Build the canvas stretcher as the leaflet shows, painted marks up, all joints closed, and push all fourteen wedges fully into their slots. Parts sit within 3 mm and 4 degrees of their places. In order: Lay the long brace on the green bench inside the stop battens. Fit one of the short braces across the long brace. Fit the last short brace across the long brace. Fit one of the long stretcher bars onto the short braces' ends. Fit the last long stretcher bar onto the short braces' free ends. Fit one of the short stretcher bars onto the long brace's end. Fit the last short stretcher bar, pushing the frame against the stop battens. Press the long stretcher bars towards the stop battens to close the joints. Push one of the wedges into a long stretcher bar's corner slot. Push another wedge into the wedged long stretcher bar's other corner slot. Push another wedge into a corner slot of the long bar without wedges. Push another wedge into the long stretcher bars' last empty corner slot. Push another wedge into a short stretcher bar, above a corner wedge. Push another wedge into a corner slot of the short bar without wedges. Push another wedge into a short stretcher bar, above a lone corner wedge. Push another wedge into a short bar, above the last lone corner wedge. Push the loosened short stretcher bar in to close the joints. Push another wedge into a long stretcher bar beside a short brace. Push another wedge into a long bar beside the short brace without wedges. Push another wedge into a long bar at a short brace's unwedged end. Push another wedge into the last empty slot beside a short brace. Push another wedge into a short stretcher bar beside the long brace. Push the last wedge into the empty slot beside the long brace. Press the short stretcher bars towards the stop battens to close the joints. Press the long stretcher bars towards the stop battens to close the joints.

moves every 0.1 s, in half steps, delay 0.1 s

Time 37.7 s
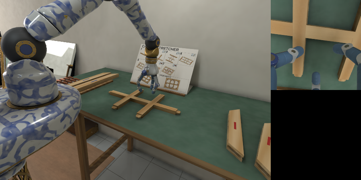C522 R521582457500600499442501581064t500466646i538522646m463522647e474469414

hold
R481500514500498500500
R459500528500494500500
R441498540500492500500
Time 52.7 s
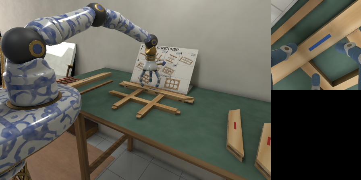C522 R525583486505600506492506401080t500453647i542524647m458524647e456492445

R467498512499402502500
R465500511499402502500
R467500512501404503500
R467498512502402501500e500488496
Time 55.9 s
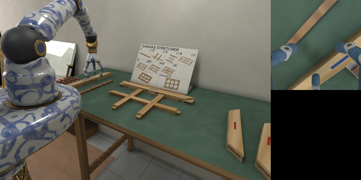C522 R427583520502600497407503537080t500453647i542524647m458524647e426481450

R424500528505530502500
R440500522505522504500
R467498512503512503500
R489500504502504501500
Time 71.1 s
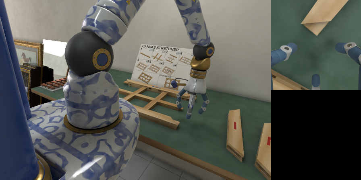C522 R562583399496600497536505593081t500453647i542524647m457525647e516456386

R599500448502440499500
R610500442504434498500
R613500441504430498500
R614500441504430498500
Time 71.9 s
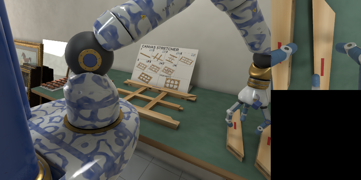C522 R606583377499600498447501585081t500453647i542524647m457524647e541471365

R554500474504468498500
R550500476502470499500
R546500476501472497500
R527500487501484497500
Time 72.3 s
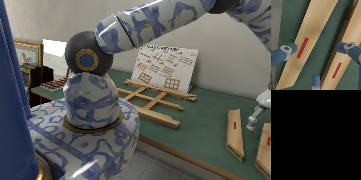C522 R619583370499600500426500567081t500453647i542524647m457525647e549482357

hold
R500498500
R500500500500500500500
hold
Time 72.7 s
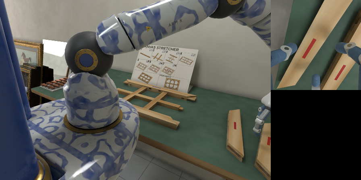C522 R620583370500600500425500566081t500453647i542524647m457525647e549483357

R500500500
R500500500
R508514503
R516530506
R511538504
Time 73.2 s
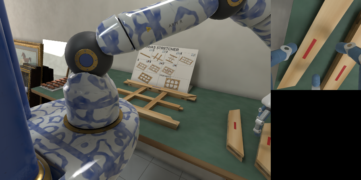C522 R621584370500600500425500566081t500453647i542524647m457525647e550484357

R504536500499500498500
R500530500
R500526500
R500516500
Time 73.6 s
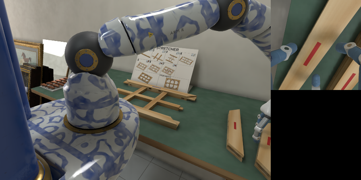C522 R622592370500600500425500566081t500453647i542524647m457525647e552490358

R500508500
hold
hold
hold
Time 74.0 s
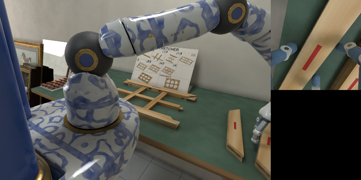C522 R623594370500600500425500566081t500453647i542524647m457525647e552492358

Rt500511500i495497500m505497500
Rt500517501
Rt500517500
Rt500517499
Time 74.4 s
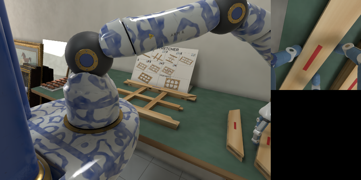C522 R623594370500600500425500566067t500465648i538523647m461523647e552492358

Rt500519497i498497500m502498500
Rt500520496i498494500m503496500
Rt500522493i497490499m503492499
Rt500525490i496485499m504486499
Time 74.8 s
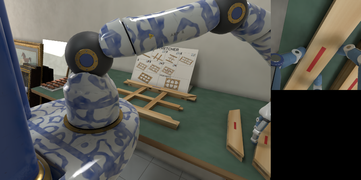C522 R623594370500600500425501566065t500471649i539527647m462527647e552492358

Rt500527488i494481498m504482498
Rt500527487i491480496m506481497
hold
hold
R500468500
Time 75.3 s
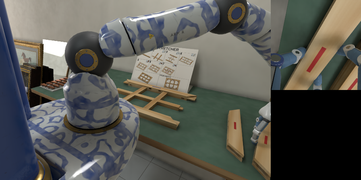C522 R623594370500600499425501566064t500472648i538526647m463526647e552492358

R496436502500502500500
R480426514500510500500e475442512
R460436533500522500500e466434525
R432460557500536500500e457428539
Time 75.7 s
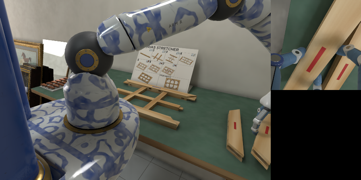C522 R618581374501600500430501572064t500472648i538526647m463526647e547480360

R409484573500548500500
R398496583500552500500
R396498584499554503500
R396498584499554503500
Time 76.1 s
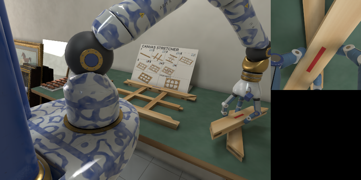C522 R597579390501600500461501592064t500471648i537526646m463526646e535466372

R395498586501554502500
R394498584501554502500
R395498582499554503500
R396498584499554503500
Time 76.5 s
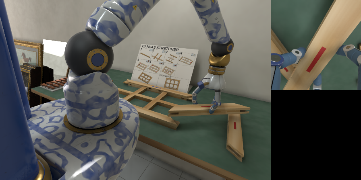C522 R575579408500600500501500600064t500472648i537526646m463526646e522459383

R397498585500554500500e430484558
R396500584500554500500
R396498584501554502500
R396498584501554502500
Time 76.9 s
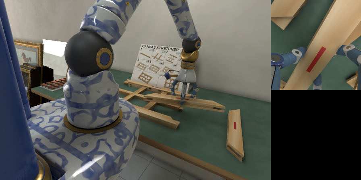C522 R552579426500600500541500591063t500472648i537526646m463526646e507456395

R395498582500554500500
R394500584500554500500
R396500584501554502500
R395498582501556502500
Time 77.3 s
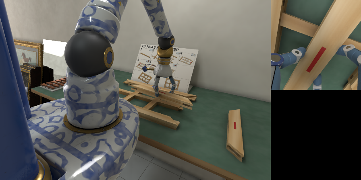C522 R529579444500600501574500567063t500472648i537526646m463526646e491457404

R395498582500554500500
R395498582500554500500e416522534
R396498584502554499500
R396498584502554499500
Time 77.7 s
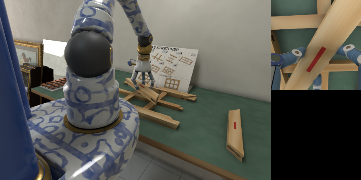C522 R509579460500600501593500537063t500472648i537526646m463526646e478460410

R395498582502554499500
R396500584502554499500
R398500583502554499500
R401498577502550499500
